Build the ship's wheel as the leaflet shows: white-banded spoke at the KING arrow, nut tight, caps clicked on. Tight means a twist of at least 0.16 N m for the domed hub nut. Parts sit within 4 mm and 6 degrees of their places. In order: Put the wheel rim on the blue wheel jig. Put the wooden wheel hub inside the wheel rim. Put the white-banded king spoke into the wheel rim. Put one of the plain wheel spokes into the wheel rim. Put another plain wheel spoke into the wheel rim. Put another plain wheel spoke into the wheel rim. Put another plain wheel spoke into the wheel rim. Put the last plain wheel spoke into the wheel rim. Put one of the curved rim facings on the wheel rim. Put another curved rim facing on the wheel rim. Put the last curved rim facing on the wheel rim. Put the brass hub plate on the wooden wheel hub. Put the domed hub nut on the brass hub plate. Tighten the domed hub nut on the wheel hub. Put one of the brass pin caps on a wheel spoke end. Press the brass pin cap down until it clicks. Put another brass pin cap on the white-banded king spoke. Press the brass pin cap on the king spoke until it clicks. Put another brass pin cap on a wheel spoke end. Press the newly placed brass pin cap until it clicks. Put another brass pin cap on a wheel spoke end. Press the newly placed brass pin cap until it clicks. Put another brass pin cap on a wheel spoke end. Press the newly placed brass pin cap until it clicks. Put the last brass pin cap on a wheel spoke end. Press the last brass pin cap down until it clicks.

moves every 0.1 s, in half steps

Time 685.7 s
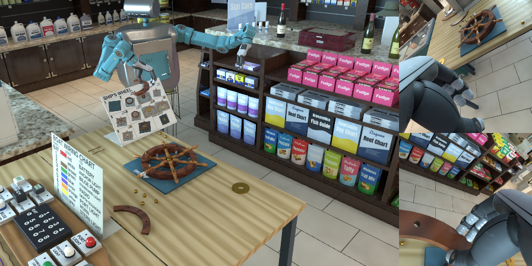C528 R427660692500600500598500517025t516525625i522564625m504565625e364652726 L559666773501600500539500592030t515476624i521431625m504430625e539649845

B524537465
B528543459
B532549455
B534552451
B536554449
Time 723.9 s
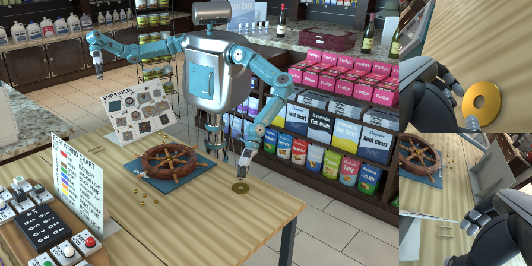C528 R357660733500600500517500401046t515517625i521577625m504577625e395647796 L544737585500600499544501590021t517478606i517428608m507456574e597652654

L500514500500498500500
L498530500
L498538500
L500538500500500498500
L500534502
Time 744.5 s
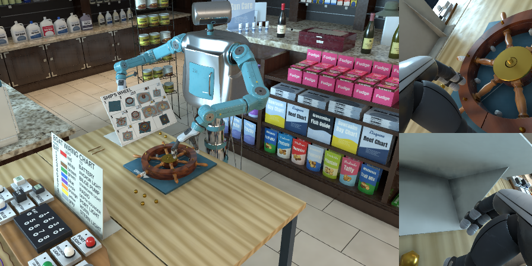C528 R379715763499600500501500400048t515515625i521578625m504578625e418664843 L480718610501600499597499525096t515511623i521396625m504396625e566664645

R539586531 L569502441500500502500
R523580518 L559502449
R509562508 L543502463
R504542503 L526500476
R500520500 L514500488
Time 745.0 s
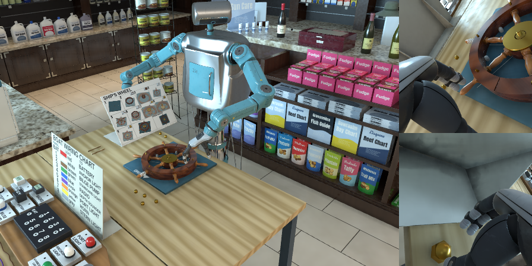C528 R383732767500600500499500400048t515515625i521578625m504578625e425671845 L492719600500600499597500525096t515511623i521396625m504396625e573662646

R500508500
hold
hold
hold
R498516500500502500500
R498534500
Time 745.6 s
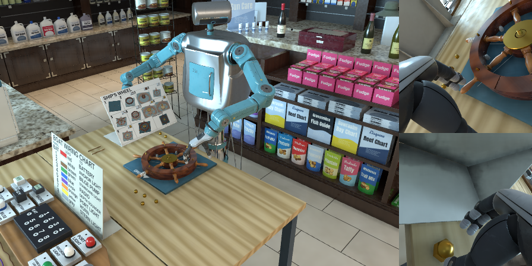C528 R383734767500600500499500400048t515515625i521578625m504578625e425672844 L492719599500600499597500525096t515511623i521396625m504396625e573661646

R498544500498502498500
R500542500
R500536500 L500500500502500500500
R500528498
R500518500
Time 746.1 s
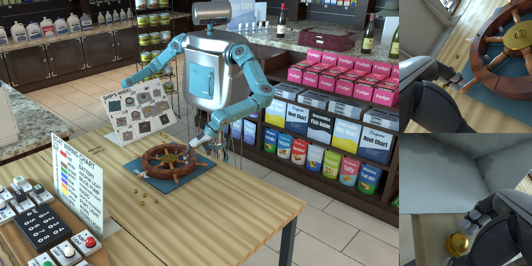C528 R383744766501600500498500400048t515515625i521578625m504578625e427677841 L492719599500600500597500525096t515511623i521396625m504396625e573662646

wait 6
R498498500
hold
hold
hold
Rt500506500i500495500m500495500
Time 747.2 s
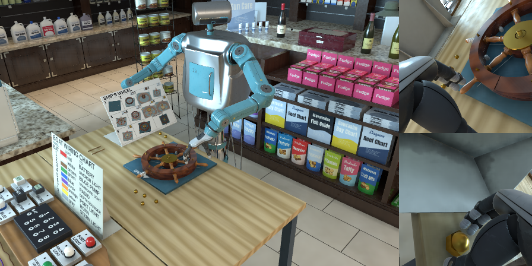C528 R383744766501600500498500400048t515515625i521578625m504578625e427678841 L492719599500600500597500525096t515511623i521396625m504396625e573662646

hold
Rm500495500
Rt500505500i501496500m500495500
Rt500505500i501496500m500495500
Ri500496500m500495500
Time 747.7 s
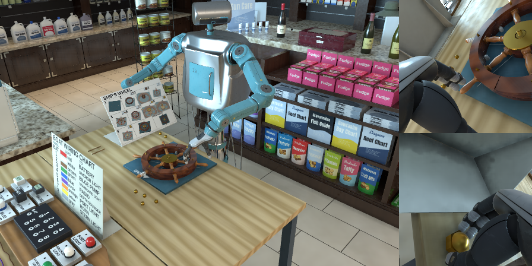C528 R383744766501600500498500400032t515523625i521571625m504570625e427678841 L492719599500600500597500525096t515511623i521396625m504396625e573662646

Rt500505499i500496500m500495500
Rt500505500i500496500m499500500
Rt500500499i500496500m500501500
Rt500506498i500498499m500497499
Rt501513496i499494498m500494498
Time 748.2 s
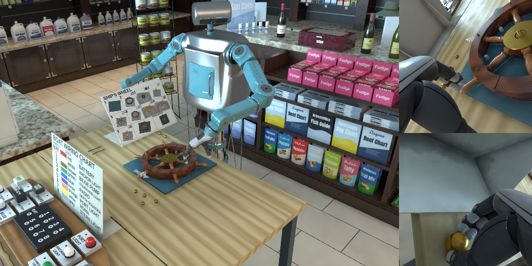C528 R383744766501600500498500400028t515525624i521568625m504568625e427678841 L492719599500600500597500525096t515511623i521396625m504396625e573662646

Rt501516496i499492498m500494498
hold
Ri500491498
Rt501515496
Rm501494498
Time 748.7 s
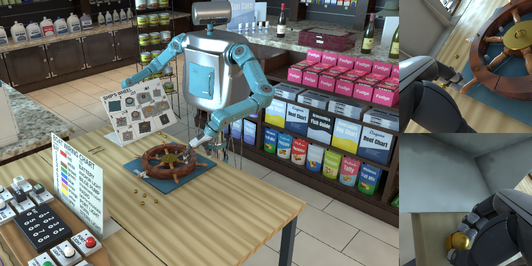C528 R383744766501600500498500400026t515527624i521567625m504567625e427678841 L492719599500600500597500525096t515511623i521396625m504396625e573662646

hold
R500498500t502516496i499490497
R500486500
R500472500
R500458500
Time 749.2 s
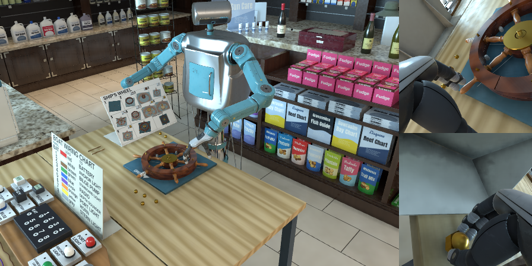C528 R382741766501600499498499400025t515527624i521567625m504567625e426676842 L492719599500600500597500525096t515511623i521396625m504396625e573662646

R502452500
R502460500
R500474500
R500488500500500500500
hold
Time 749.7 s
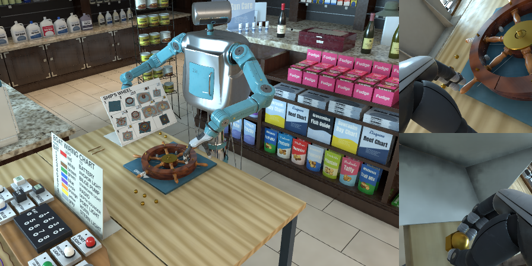C528 R383733767501600500498500400025t515527624i521567625m504567625e425672845 L492719599500600500597500525096t515511623i521396625m504396625e573662646

hold
hold
Re507512495
Re520536487
R500498500e532552479
Re535558472
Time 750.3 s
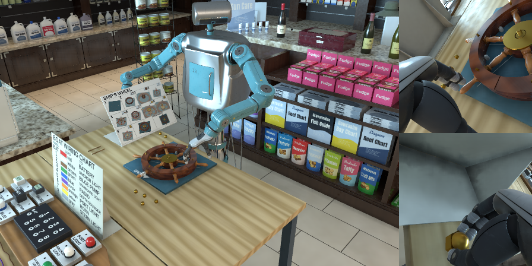C528 R383733767501600499498499400025t515527624i521567625m504567625e429678842 L492719599500600500597500525096t515511623i521396625m504396625e573662646

Re534556465
Re533554461
Re526542464
hold
hold
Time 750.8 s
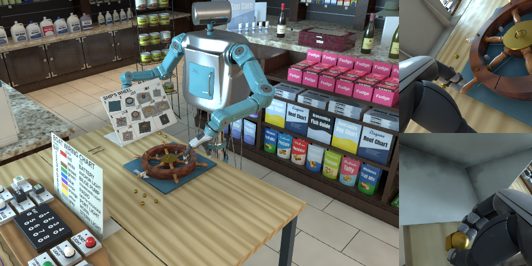C528 R383732767500600499498499400025t515527624i521567625m504567625e436690834 L492719599500600500597500525096t515511623i521396625m504396625e573661646

R500500500
hold
hold
R500476500
R500450500
R500420500
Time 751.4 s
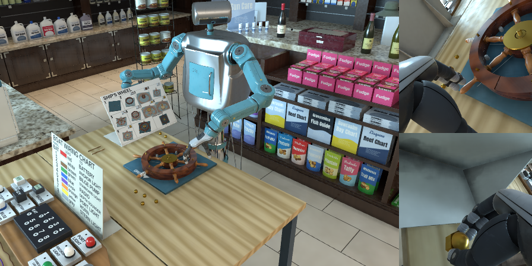C528 R383729767500600500498500400025t515527624i521567625m504567625e434688835 L492719599500600500597500525096t515511623i521396625m504396625e573661646

R500400500e474476508
R500388500
R500386498
R498388500
R498386500
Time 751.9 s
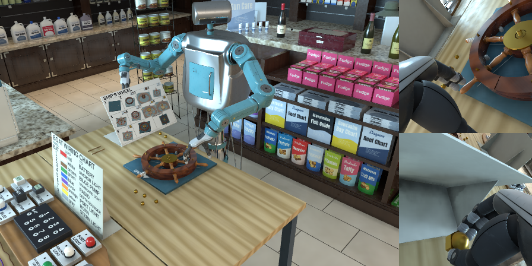C528 R383699767500600500498500400025t515527624i521567625m504567625e425680837 L492719599500600500597500525096t515511623i521396625m504396625e573661646

R501386496
R503386492500498500500
R505390481500494500500
R506394466500492500500
R510398453500488498500e439430465
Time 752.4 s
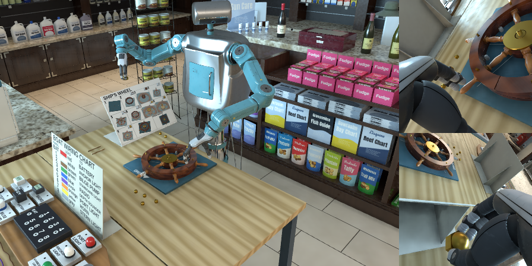C528 R384670762500600500502500400025t515527624i521567625m504567625e411663834 L492719599500600500597500525096t515511623i521396625m504396625e573661646

R514404444498484500500e444428458
R514410440498484500500e451436445
R513414439498484500500e454446425
R515412436498482500500e459446420 L500500500
R515408434498482502500e465434421
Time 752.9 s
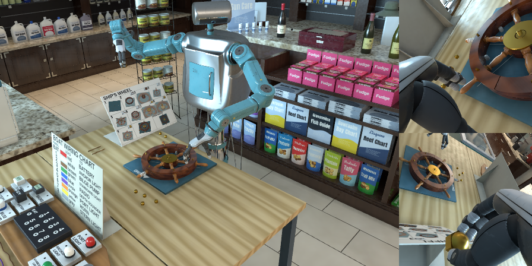C528 R387646747501600501517501401025t515527624i521567625m504567625e398647818 L492719599500600500597500525096t515511623i521396625m504396625e573661646

R516406432498482502500e473424422
R517408434498482500500e481418422
R517408434498482500500e492416430
R517412434498482502500e500414427 Le500498500
R515448434498482502500e504446432
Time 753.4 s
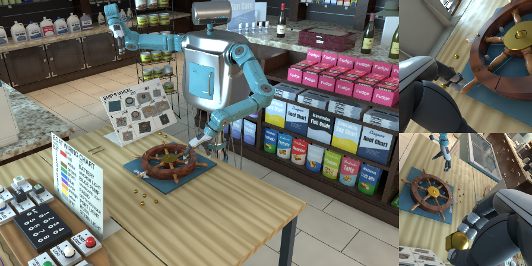C528 R392622729501600500533500406025t515527624i521567625m504567625e394626797 L492718599500600500597500525096t515511623i521396625m504396625e573661646

R515500438500482502500e505488450
R509556459
R503592484
R500610500498500500500
R500612502
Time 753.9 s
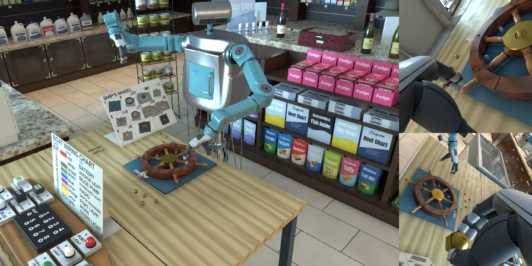C528 R394637721500600501540501409025t515527624i521567625m504567625e393633795 L492719599500600500597500525096t515511623i521396625m504396625e573661646

R500606500
R500594500
R502570500
R500546502
R500524500
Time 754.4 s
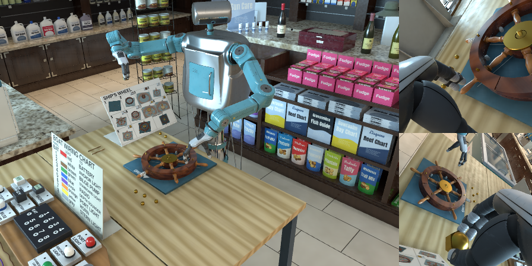C528 R394659721500600500540500409025t515527624i521567625m504567625e394644802 L492719599500600500597500525096t515511623i521396625m504396625e573661646

hold
hold
hold
B501502500
B502508500
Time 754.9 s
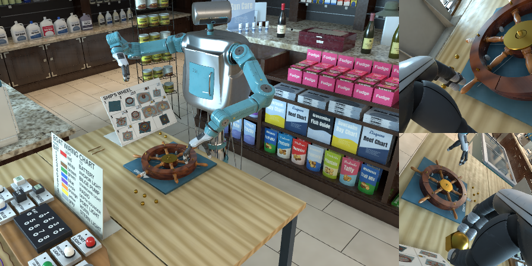C528 R394660720500600500541500409025t515527624i521567625m504567625e395644802 L492718599500600500597500525096t515511623i521396625m504396625e573661645

B505517500
B508527499
Rt500516496i500490497m500494498 B510536499
B513544499
B515551500
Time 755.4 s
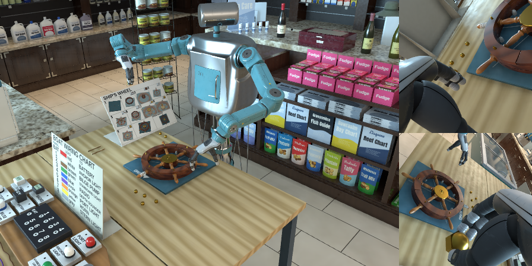C528 R403660704500600500540500408025t514527624i521567625m504567625e403644788 L501718582500600500597500524096t515511623i521396625m504396625e581661631

B516557499
B517561499
B518563499
Rt503517495 B518563499
R500500500 B518562499
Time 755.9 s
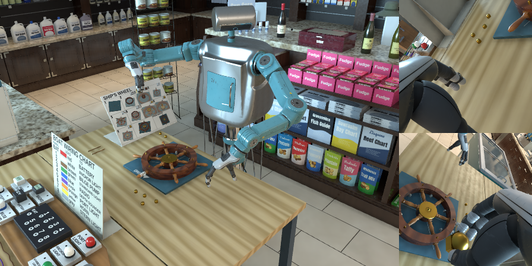C528 R421660673500600500540500408025t514527624i521567625m504567625e420644758 L519719551500600500597500524096t515511623i521396625m504396625e598661600

B517560499
B516556499
B515551500
B513544500
B510536499
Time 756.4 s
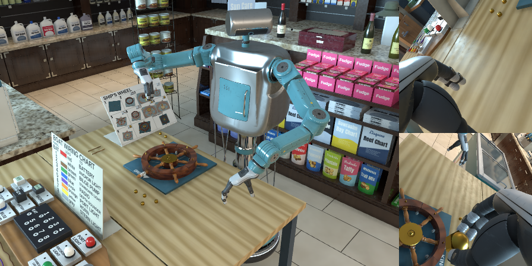C528 R435660647500600500540500408025t515527624i521567625m504567625e436644731 L533719525500600500597500524096t515511623i521396625m504396625e612661572

B508527499
B505518500
B502508500
hold
hold
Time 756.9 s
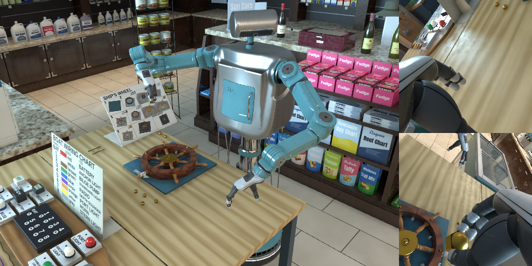C528 R439660641500600500540500408025t515527624i521567625m504567625e440644723 L536719519500600500597500524096t515511623i521396625m504396625e617661565

B500500500 E496501
E480501
E453502
E421504
E392505
